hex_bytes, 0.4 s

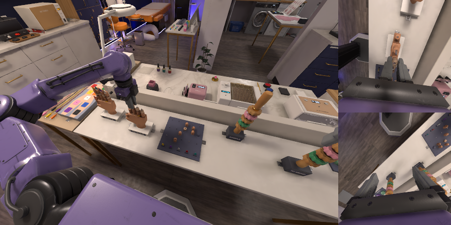R 373 224 75, 0 100 0, -65 0 76, 94. L -182 413 400, 0 100 0, 30 0 96, 17. Base. Camera 618, 0 76 65, 100 0 0

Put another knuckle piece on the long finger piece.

8008008008008008000007FF7FF81B800800800E29800800800
